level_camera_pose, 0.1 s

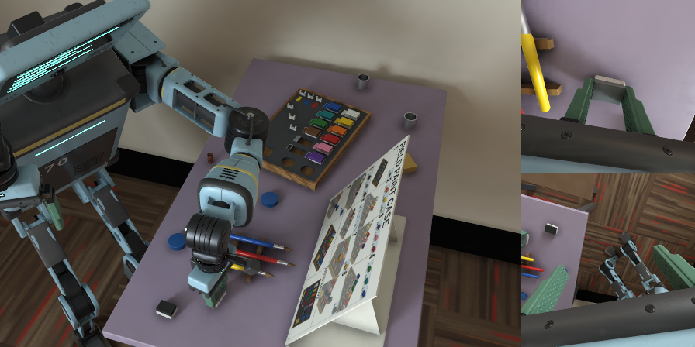R -414 736 596, 0 100 0, -98 0 -19, 110. L -104 1031 649, 0 100 1, -48 1 -88, 37. Base. Camera 1060, -1 71 70, 100 1 0
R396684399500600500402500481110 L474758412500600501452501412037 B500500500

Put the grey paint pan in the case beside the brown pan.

L475748414500600501457501410027
